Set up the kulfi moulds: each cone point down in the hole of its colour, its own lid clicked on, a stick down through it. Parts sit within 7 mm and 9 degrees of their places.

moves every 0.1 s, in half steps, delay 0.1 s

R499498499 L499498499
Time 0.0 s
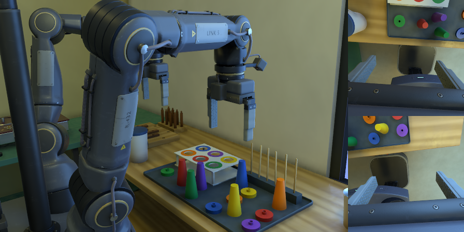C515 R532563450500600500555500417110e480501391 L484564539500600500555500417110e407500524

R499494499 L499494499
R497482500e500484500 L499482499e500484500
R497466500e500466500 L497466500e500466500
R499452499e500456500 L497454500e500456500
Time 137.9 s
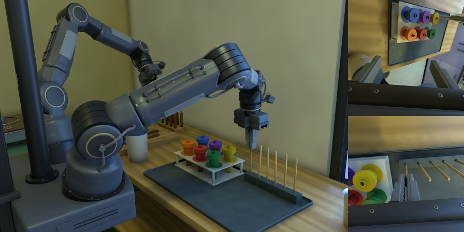C515 R564605533505600504559500419004e531525461 L486576599538576448545435438091e410495584

R494414497e486468495
R488400508e480462504
R480406519e479468516
R465418541e479476535
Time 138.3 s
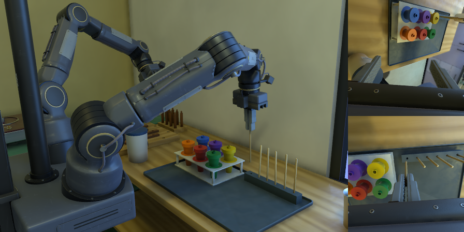C515 R562587534506600504559500419004e528518460 L486576599538576448545435438091e410495584

R451440559e481488550
R443462570499500501500
R438478576
R435486579
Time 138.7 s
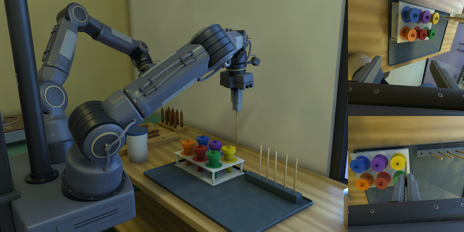C515 R552575548505600503559500419004e524514469 L486576599538576448545435438091e410495584

R437488578
R437488578499500501500
R435488579e464526584
R438488579
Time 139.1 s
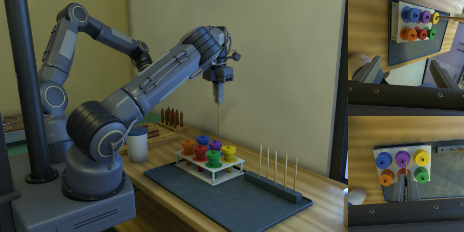C515 R538573565504600502559500419004e517516485 L486576599538576448545435438091e410495584

R443490570501500501500
R457492550
R473496529500500500500
R488498513
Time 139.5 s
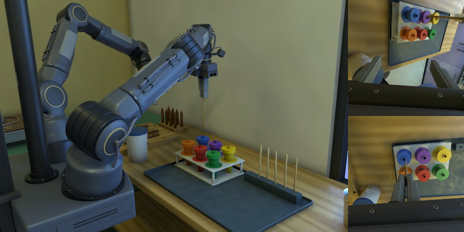C515 R527571579503600502559500419004e508521501 L486576600538576448545435438091e410495584

hold
hold
hold
hold
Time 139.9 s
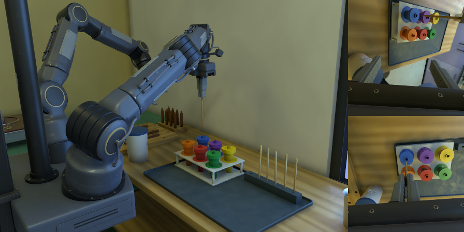C515 R527571581503600502559500419004e506522503 L486576599538576448545435438091e410495584

hold
R501498496
hold
R500498494
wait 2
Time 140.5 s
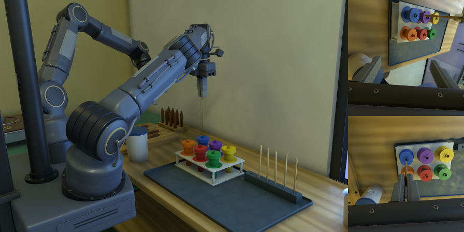C515 R527571580503600502559500419004e506522503 L486576600538576448545435438091e410495584

R498528496
R498554496499500501500
R500554497
R500538497
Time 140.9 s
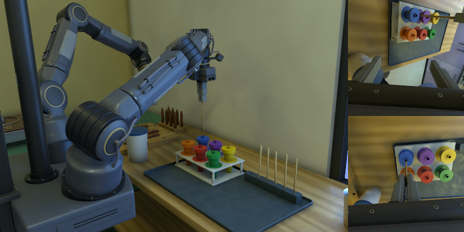C515 R527577580503600501559500419004e507523503 L486576599538576448545435438091e410495584

R498520496
hold
hold
hold
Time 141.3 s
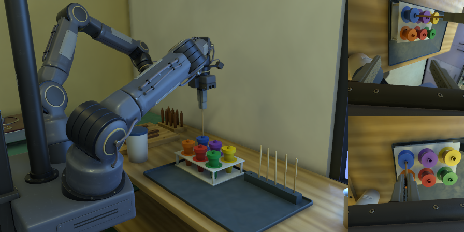C515 R527583580503600501559500419004e509525502 L486576599538576448545435438091e410495584

R500512497
R500532497
R500560497
R500578497e518538498
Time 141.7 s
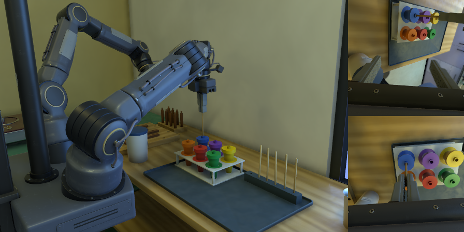C515 R527588580503600501559500419004e509526502 L486576600538576448545435438091e410495584

R498574496
R498558496
R500538497
R500528497
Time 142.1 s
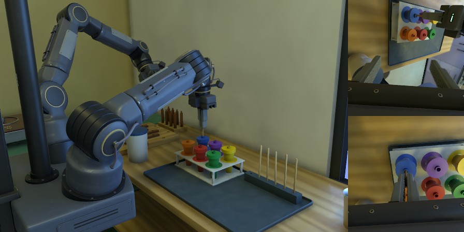C515 R527603580502600501559500419004e513532502 L486576599538576448545435438091e410495584

R500512497
hold
hold
R500500497500500500514
hold
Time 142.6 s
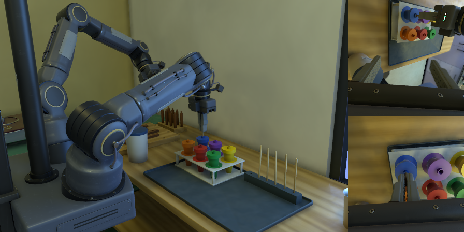C515 R527605580503600501559500419004e513534503 L486576599538576448545435438091e410495584

hold
hold
hold
hold
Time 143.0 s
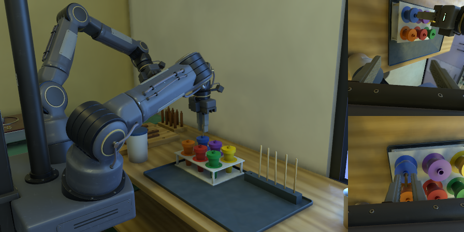C515 R527605580503600501559500419018e513534503 L486576600538576448545435438091e410495584

R500488497
R500474497
R498448496
R501420493
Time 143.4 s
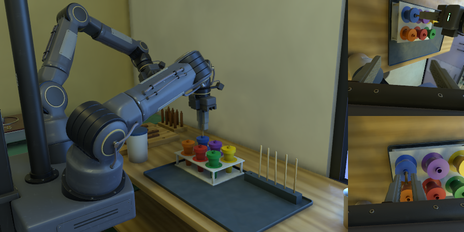C515 R527602580503600501559500419018e513533502 L486576600538576448545435438091e410495584

R517420472
R542448443e530472449
R562478421500502503500
R566494414
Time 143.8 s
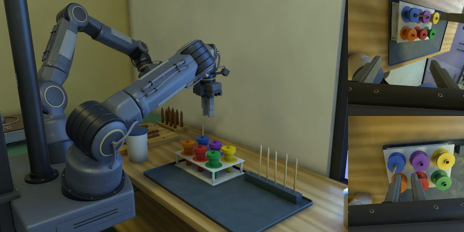C515 R533588572503600502558500419018e515525496 L486576599538576448544435438091e410495584

R566498411499500501500
R564498412
R567498412e531496431
R567498412
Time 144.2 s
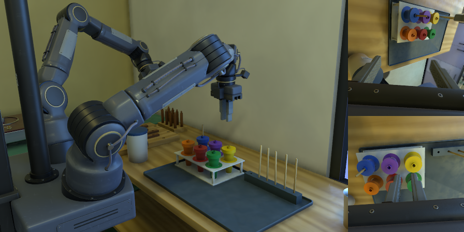C515 R548588553501600501558500419018e523521480 L486576599538576448545435438091e410495584

R567500412499500501500
R567498412
R563506417499500501500
R555520426
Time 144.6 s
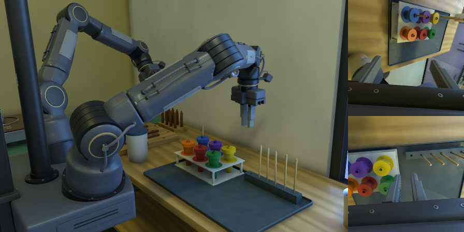C515 R562588535501600501558500419018e528520465 L486576599538576448545435438091e410495584

R542532443e517522467
R520536472
R504528493
R499514499
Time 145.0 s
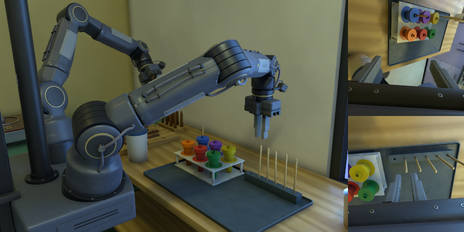C515 R570595525500600500558500419018e531523458 L486576599538576448545435438091e410495584

hold
hold
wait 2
R497498500
hold
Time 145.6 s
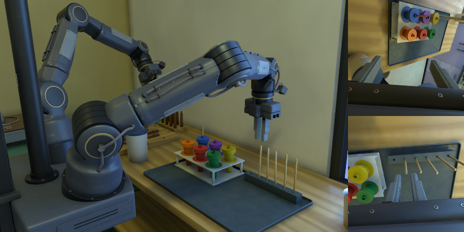C515 R570596525500600500558500419018e531523458 L486576599538576448545435438091e410495584

R497498500
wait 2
R499498499
R499500499
R499508499
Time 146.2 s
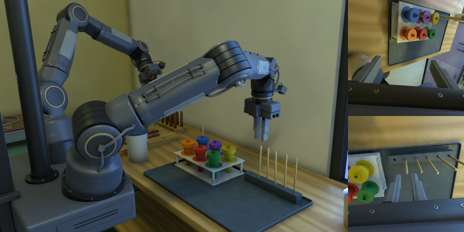C515 R570596525500600500558500419018e531523458 L486576599538576448545435438091e410495584

R499520499
R499536499
R499546499
R497540500
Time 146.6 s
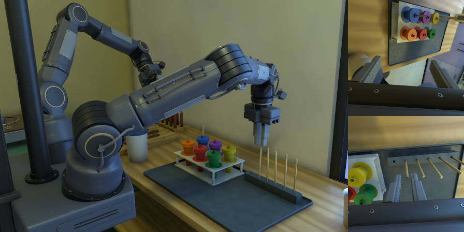C515 R570602526500600500558500419018e532525459 L486576599538576448545435438091e410495584

R497528500
R497514500
hold
hold
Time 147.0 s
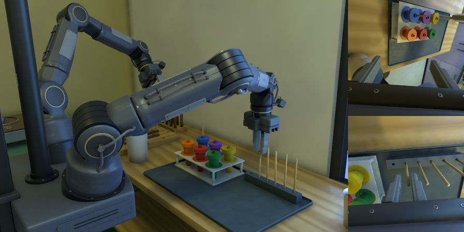C515 R569607526500600500558500419018e533528459 L486576599538576448545435438091e410495584

R499498499500500500482
hold
hold
hold
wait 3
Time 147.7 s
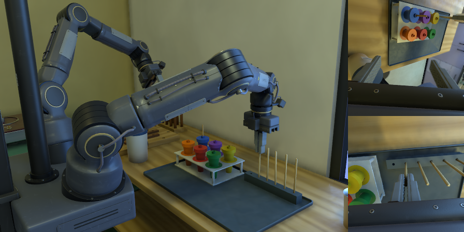C515 R569607526500600500558500419004e533528459 L486576599538576448545435438091e410495584

hold
R499484499
R499466499
R499438499
R496416502e489472500
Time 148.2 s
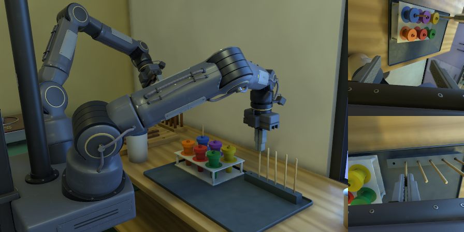C515 R569604526500600500558500419004e532526459 L486576599538576448545435438091e410495584

R481408512e486470506
R466412523
R448430536
R433450547
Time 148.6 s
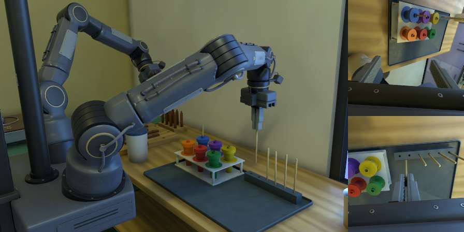C515 R566586529500600500558500419004e528519460 L486576599538576448545435438091e410495584

R423466554
R420480557e485492537
R419486559
R419486559
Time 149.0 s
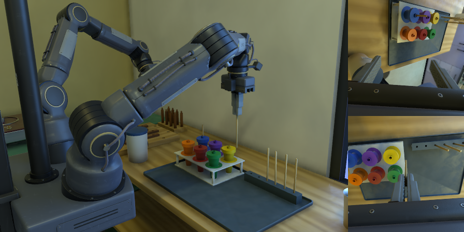C515 R550578541500600500558500419004e524514466 L486576599538576448545435438091e410495584

R416484559
R417484557
R417484557e477502552
R422486556
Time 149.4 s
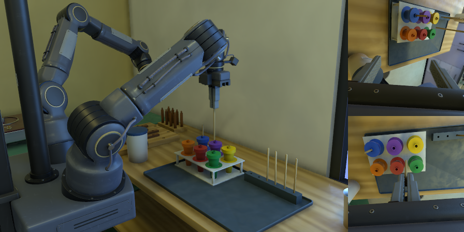C515 R532575554500600500558500419004e519511477 L486576599538576448545435438091e410495584

R422486556
R428486551
R445490539
R466494523
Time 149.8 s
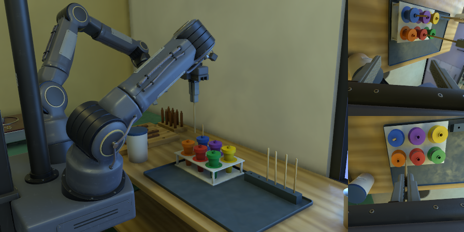C515 R516572566500600500558500419004e512512488 L486576599538576448545435438091e410495584

R486498506
R496498499
hold
hold
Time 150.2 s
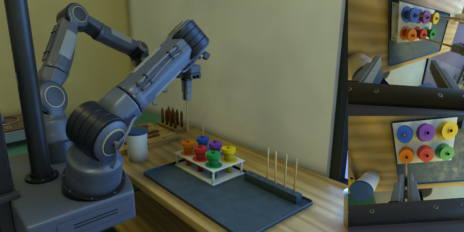C515 R511571570500600500558500419004e510512491 L486576599538576448545435438091e410495584

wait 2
R500500494
hold
R501498496
hold
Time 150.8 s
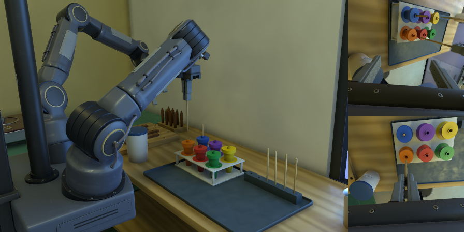C515 R512571570500600500558500419004e510512491 L486576599538576448545435438091e410495584

hold
R498528496
R498554496e517522502
R500554497e517526502
R500538497
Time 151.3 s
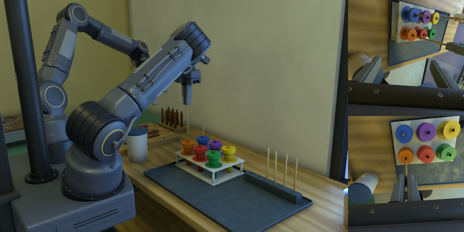C515 R512577569500600500558500419004e512514491 L486576599538576448545435438091e410495584

R498520496
R500506497
hold
R500498497
